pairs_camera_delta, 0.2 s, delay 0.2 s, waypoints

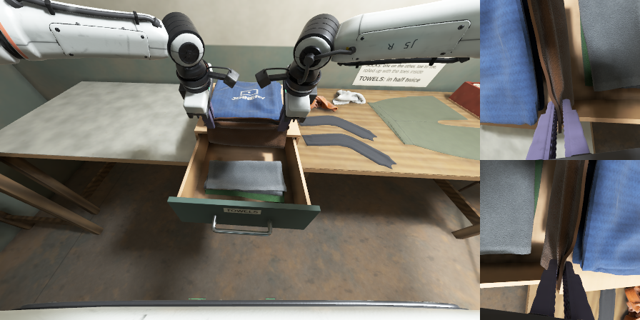R 134 -112 514, 2 33 95, 7 -94 32, 10. L -95 -123 523, 2 33 94, -7 94 -32, 10. Base. Head 0 49. Camera 1333, 0 -66 -75

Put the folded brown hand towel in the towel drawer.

R: position x=+0 y=+15 z=+16 rotation rx=+1.1 ry=+0.2 rz=-0.3 grip=-3 | L: position x=+0 y=+16 z=+16 rotation rx=+1.4 ry=+0.3 rz=-0.4 grip=-4 | base forward=+0 left=+0 turn_left=+0.0
